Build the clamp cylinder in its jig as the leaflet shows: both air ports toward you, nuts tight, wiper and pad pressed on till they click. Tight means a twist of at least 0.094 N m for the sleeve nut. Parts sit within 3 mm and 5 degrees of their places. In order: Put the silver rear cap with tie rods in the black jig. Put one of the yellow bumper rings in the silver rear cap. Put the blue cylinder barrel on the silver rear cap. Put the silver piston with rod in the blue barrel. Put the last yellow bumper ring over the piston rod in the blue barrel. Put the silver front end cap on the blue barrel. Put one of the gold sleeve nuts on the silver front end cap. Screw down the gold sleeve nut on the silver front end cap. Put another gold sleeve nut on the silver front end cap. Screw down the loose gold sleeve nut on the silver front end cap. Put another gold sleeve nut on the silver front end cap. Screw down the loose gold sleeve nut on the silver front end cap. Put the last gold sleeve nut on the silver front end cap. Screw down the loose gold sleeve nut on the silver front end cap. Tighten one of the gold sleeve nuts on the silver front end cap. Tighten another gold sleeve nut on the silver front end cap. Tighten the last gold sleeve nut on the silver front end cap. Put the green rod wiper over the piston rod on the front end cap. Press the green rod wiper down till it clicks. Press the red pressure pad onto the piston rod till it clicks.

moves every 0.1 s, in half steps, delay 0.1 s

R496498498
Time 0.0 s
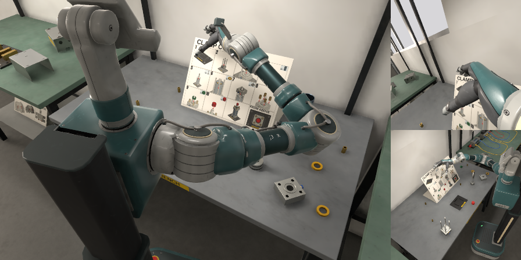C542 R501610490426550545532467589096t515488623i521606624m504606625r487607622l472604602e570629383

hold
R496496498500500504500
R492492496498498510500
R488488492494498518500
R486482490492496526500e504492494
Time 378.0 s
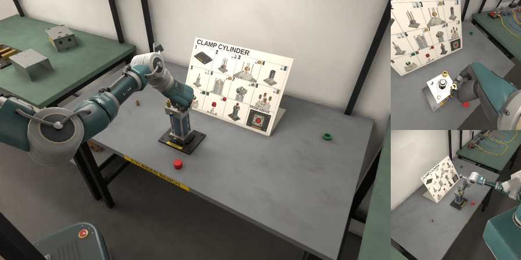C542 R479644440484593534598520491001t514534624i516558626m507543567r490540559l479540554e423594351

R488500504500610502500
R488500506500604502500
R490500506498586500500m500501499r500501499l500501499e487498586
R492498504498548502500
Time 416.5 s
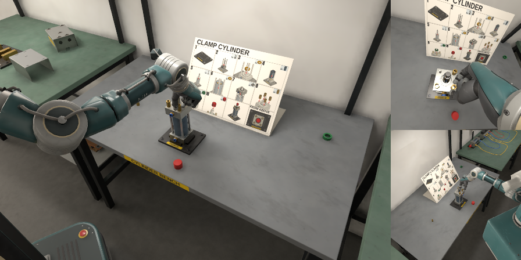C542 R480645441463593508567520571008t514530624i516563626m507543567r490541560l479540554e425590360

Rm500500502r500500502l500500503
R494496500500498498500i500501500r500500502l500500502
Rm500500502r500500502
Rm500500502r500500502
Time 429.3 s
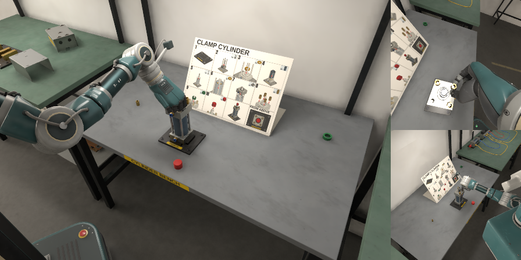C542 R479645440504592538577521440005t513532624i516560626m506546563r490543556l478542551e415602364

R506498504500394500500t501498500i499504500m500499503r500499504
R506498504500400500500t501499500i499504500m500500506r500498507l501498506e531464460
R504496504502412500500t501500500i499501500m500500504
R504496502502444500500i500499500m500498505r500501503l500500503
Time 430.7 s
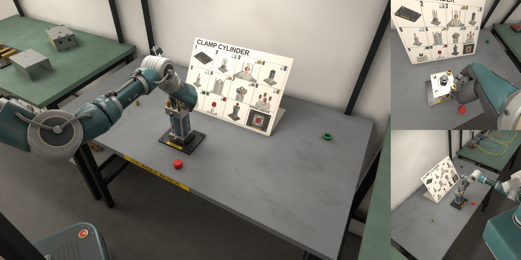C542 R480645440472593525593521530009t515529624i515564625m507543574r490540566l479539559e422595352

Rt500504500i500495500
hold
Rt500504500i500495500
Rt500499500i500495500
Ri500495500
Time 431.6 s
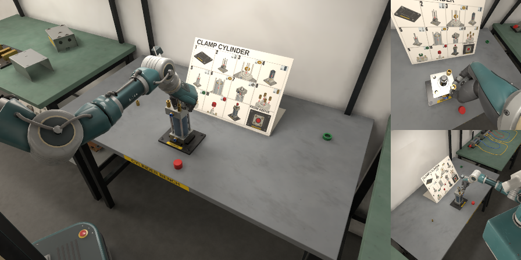C542 R480645440472593525593521530002t515533624i516556625m507544573r490540565l479539558e422595352

R496498500t504534484i507469482m500500497r500500497
Rm500500497r500500497l501500498
Rm500500497r500500497l500500498
Rm500500497r500500497l500500498
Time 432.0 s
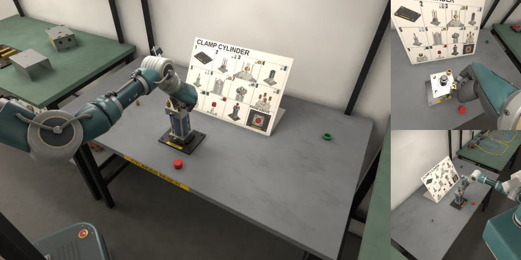C542 R480645440472593525593520530001t515534624i516555625m507544568r490540561l479539555e422595352

hold
R496498500500510500500m500500497r500501497l500501498
R494498498500528500500
R494498498500544500500m500500497l500501498
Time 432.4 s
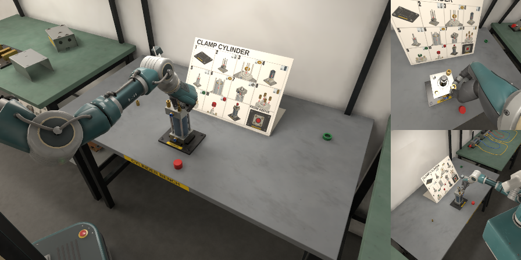C542 R480645440474593528595520522001t514534624i516556625m507544565r490541557l479540553e421596351

R494500498500552500500
R494500498500542500500t507533484m500501498r499501499l500501499
R494500498498522500500
R496500498
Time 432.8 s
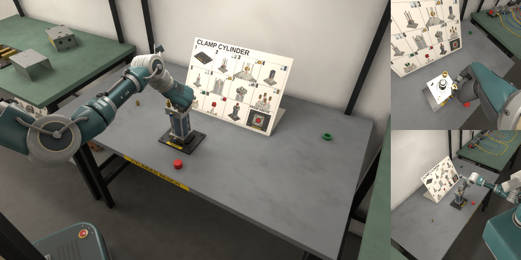C542 R479645440482592534598520496000t511535623i516556625m507545563r490542556l478541551e419599353

Rt510532485i506470483r500502499
R496500498500500500500
hold
hold
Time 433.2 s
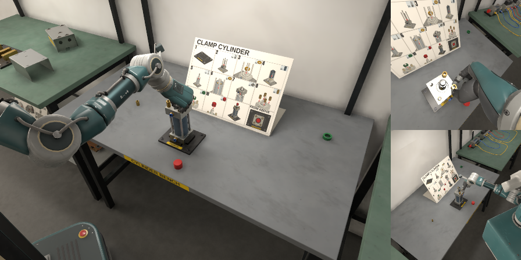C542 R479645440483592534598520495000t511535623i517556625m507545563r490543556l478542551e419599353

Rt511532484
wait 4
R498500498500504500500t512532485i506470484
R496500498500508500500
R496500498498508500500
hold
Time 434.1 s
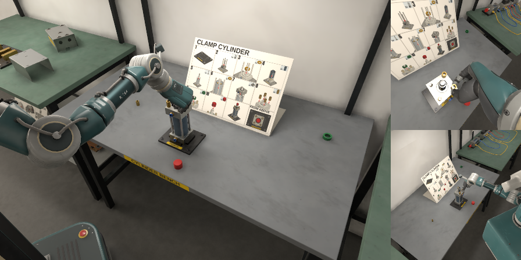C542 R479645440484592535598520491001t511535623i516556625m507545562r490543556l478542551e419599353

Rt513533484
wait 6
Rt514533484i506470484
hold
hold
R498500500500494502500
R498500500500490500500
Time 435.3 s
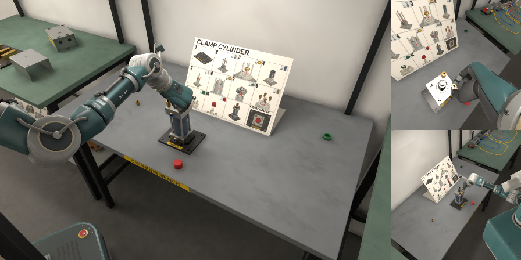C542 R479645440484593534598520492001t512535623i517556625m507545562r490543556l478542551e419599353

Rt515533483
hold
hold
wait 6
R496500500500514502500
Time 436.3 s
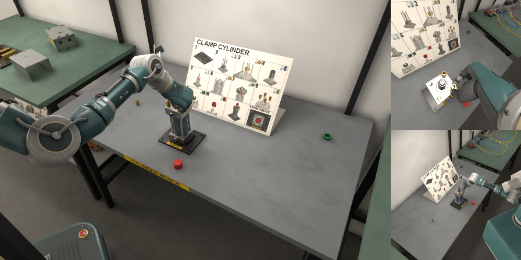C542 R479645440483593534598520495001t513535624i517556625m507545562r490543556l478542551e419599353

R496500500500526502500
R496500500498524500500
Rt516534483
hold
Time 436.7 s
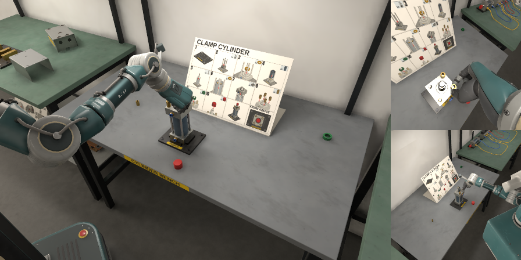C542 R479645440487593535596520483001t513535623i517556625m507545562r490543556l478542551e418600355

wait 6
Rt517534482i505471484
hold
hold
R498498502500492500500t510518494i502484494
R498496502500482500500t499500500i500499500
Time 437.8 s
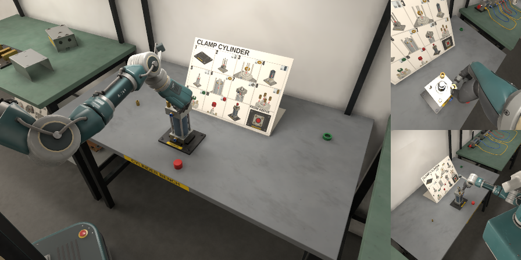C542 R479645440487593535597520483001t513535623i517556625m507545562r490543556l478542551e418600354

R498486502500470502500t500499500i500501500e514480486
R498470502500464502500t500499500i499501500
R498444502500464500500t501498499i500501499
R498420504500468500500t501498499i500502499
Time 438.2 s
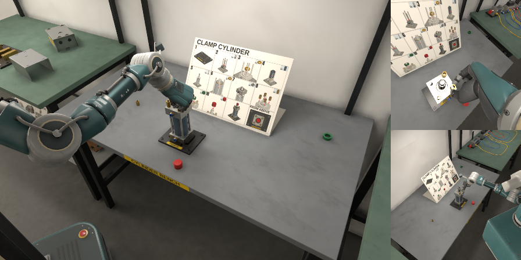C542 R479643440480593532598521501004t512533624i517559626m507545562r490543556l478542551e420597352

R498402504500476500500t501495500i499506499m500499504r500498504l501498502
R498398502500484500500t501496501i498506500m500499506l501497503
R498418502500492500500t501498501m500500506r500498507l500499505
R498444502m500500503r500500504l500500504
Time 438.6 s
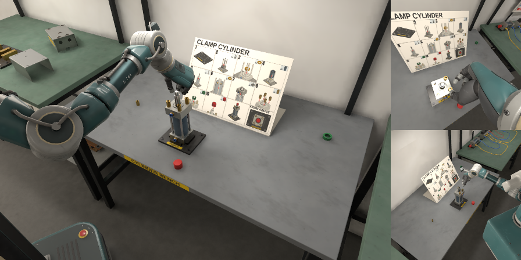C542 R479623440475593528596520518011t514528624i516564625m507544567r490541559l479539554e426589351

R496472502t501500500m499500502r500500504l500500502
Rm499500502l500500502
Rm500500502r500500502
Rm500500502r500500502l501500502
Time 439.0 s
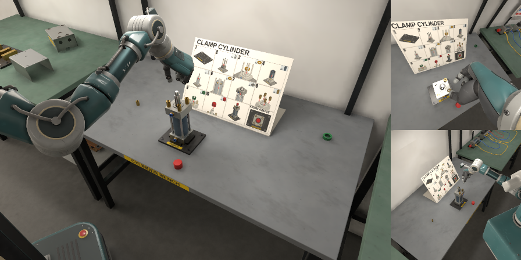C542 R479618440475593528596521519011t515528624i515565625m506544571r490541565l478539558e427588351

Rm500500502
Rm500500502r500499501
Rm500500502l500500501
Rm500500502
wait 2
B500500503
B500500513
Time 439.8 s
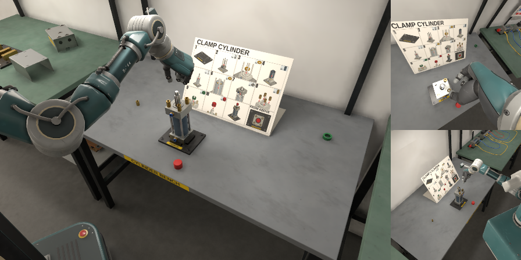C542 R479618440475593528596521519011t515528624i515565625m506544574r490540566l479539560e427588351

B500500528
B500499544
B500499557
B500499568
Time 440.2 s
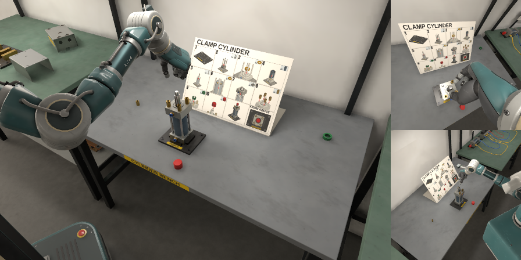C542 R475618450473593526595521525011t515528624i515565625m506544574r490540566l479539560e429588358

B500500575
B500499578
B500499578
R496498500 B500499576
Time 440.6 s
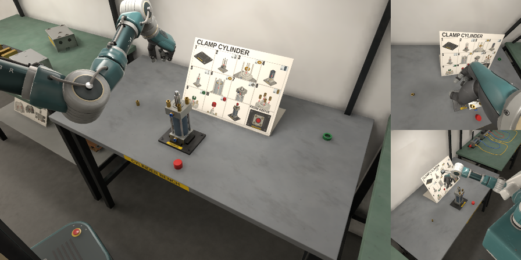C542 R459618479468593520588521544011t515528624i515565625m506544574r490540566l479539560e432588380

B500500570
B500500561
B499500548
B499499534
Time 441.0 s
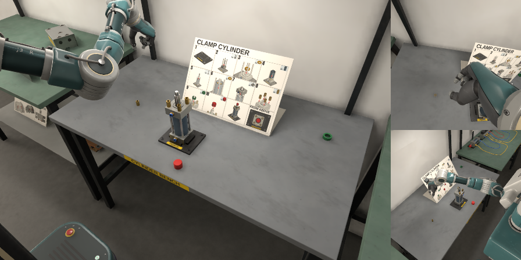C542 R438618505465593513577521560011t515528624i515565625m506544574r490540566l479539560e432588402

B500499519
hold
hold
hold
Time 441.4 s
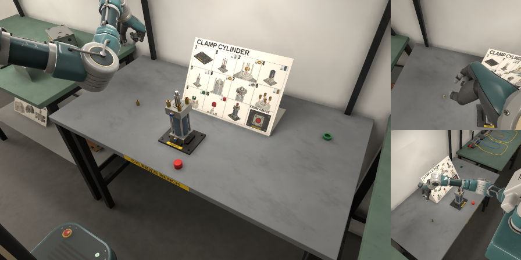C542 R430618512464593511573521565011t515528624i515565625m506544574r490540566l479539560e430588408

hold
hold
R496502500498494496500t501494500i500506500
R494508498496488494500
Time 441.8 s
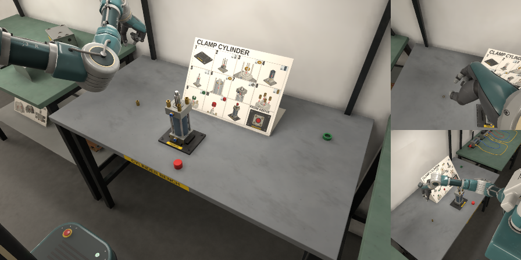C542 R430618512464593511573521565012t515528624i515566625m506544574r490540566l479539560e430588409

R490516498492480488500t500495500
R486524498490470482500
R484534500488460476500
R482542498488454472500
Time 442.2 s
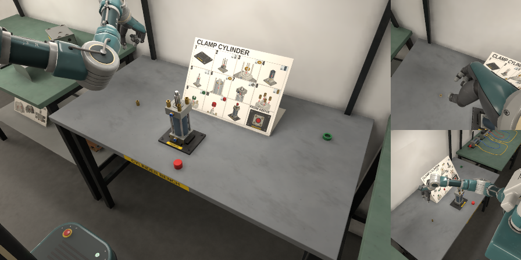C542 R429621511470596502565518574020t515522624i515571625m506544574r490540566l479539560e430587410

R480548498489452468500
R478552496491450466500
R478558494495450466500
R478562492497450466500
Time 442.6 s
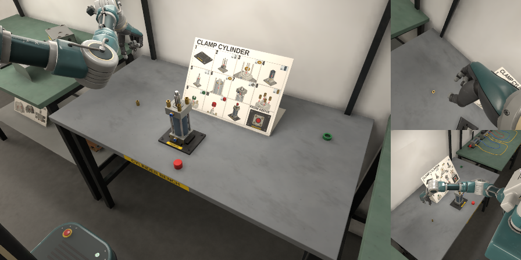C542 R427631511493599489541513590020t515522624i515571625m506544574r490540566l479539560e429587411

R478568492501452466500
R478574492503452464500
R478582490507452464500e494522478
R478590490509452466500e492524476
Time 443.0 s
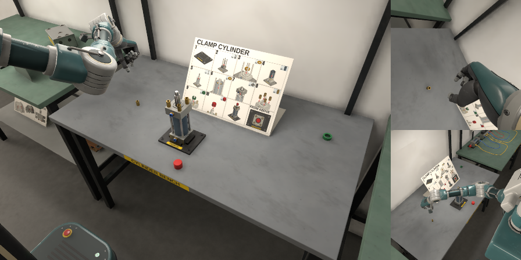C542 R424645509521597490511507599020t515522624i515571625m506544574r490540566l479539560e428591409

R480598490510456470500e486530478
R482604490510460474500
R484598492510470480500
R488586492508478484500
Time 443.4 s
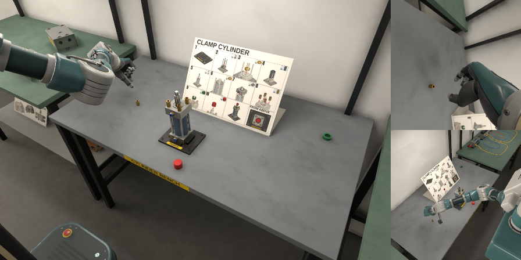C542 R422664508543590506481502598020t515522624i515571625m506544574r490540566l479539560e425597405

R492562496506486490500
R494538498
R498518498
hold
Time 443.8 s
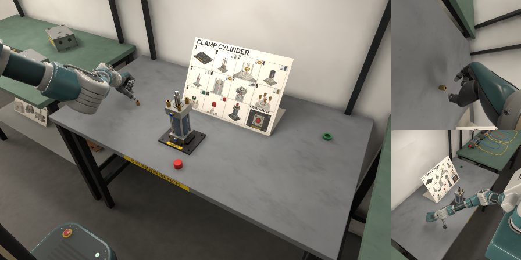C542 R421677508548586515470500595020t515522624i515571625m506544574r490540566l479539560e420602403

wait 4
R498498500
hold
hold
R500504500500498500500
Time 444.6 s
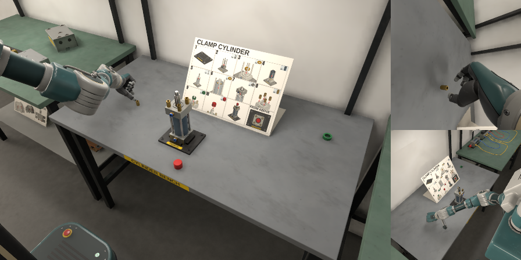C542 R421678508548586515471500596020t515522624i515571625m506544574r490540566l479539560e420603403

R504510500500496500500
R508522500500494498500
R508530502
R508534502502496500500
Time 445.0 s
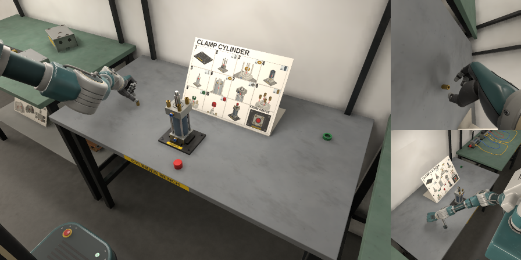C542 R422682508548586516468500595020t515522624i515571625m506544574r490540566l479539560e419603405

R508528502
R504520500
R500510500
hold
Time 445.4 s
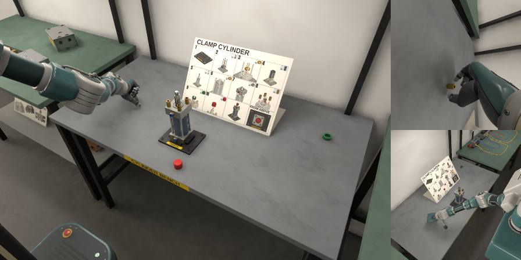C542 R424687509547586518467499594020t515522624i515571625m506544574r490540566l479539560e417604406

R498500500
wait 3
Rt500504500i500496500
hold
Rt500504500i500496500
Rt500503500i500496500
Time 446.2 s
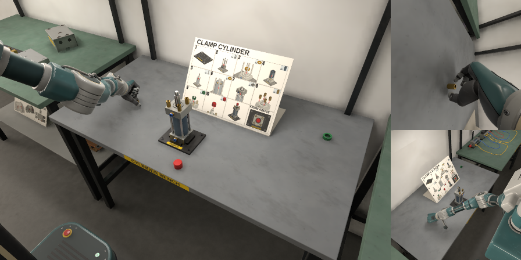C542 R424687509547586518467499594016t515525624i515569625m506544574r490540566l479539560e417604406

Rt500503500i500496500
Rt500503500i500496500
Rt500503500i500496500
Rt500503500i500496500
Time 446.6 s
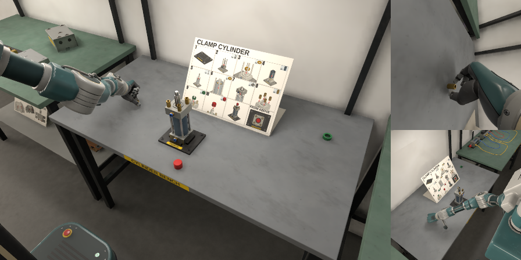C542 R424687509547586518467499594010t515529624i516563625m506544574r490540566l479539560e417604406

Rt500503500i500496500
Rt499503500i500496500
Rt499503500i500495500
Rt500503500i501495500
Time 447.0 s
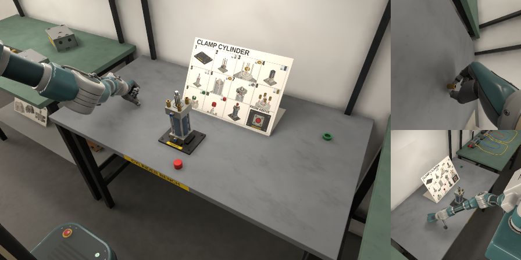C542 R424687509547586518467499594004t515532624i516559626m506544574r490540566l479539560e417604406

Rt500501500i500498499
Rt501506499i501495498m500500499r500500499l500500499
Rt501510497i501491496m500500497r500500497l501500497
Rt502511496i502490496
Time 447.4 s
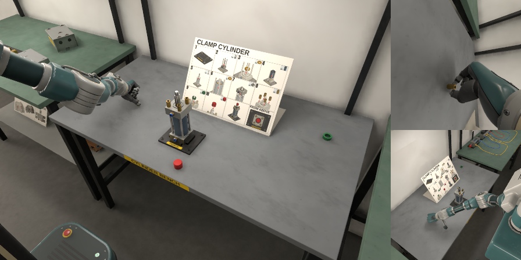C542 R424687509547586518467499594003t515533624i516557625m506544574r490540565l478539559e417604406

Rt502512496i502489496m500500497r500500497l501501497
Rm500500497r500500497
R498496498t501511497m500500497r500500497l500500498
R498490498m500500497r500500497l500500498
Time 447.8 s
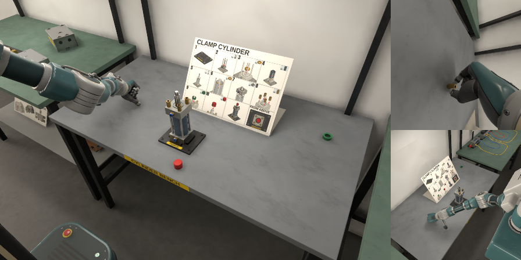C542 R424687509548586518467499594002t515534624i516557625m506544569r490540561l479540555e417604406

R498476498
R498458500m500500497r500501497l500501498
R498452500
R496456500m500500497l500501498
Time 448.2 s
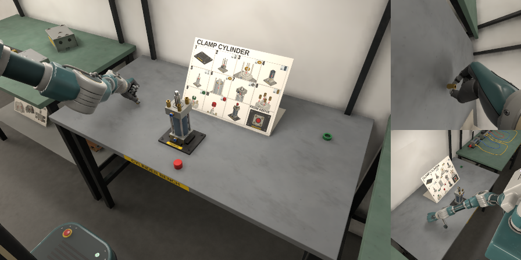C542 R424683508548586518467499594002t515533624i516557625m507544567r490540559l479540553e419603405

R496470498m500500497r500501499e518482500
hold
hold
R496500500m500501499r499501499l500501499
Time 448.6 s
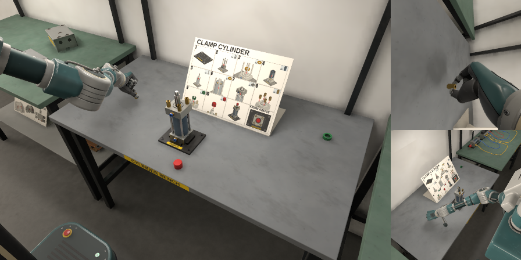C542 R424677508548586518467499594002t515533624i516557625m507544563r490542557l478541551e423600404

hold
B499500500
B490500500
B476499500
B461499501
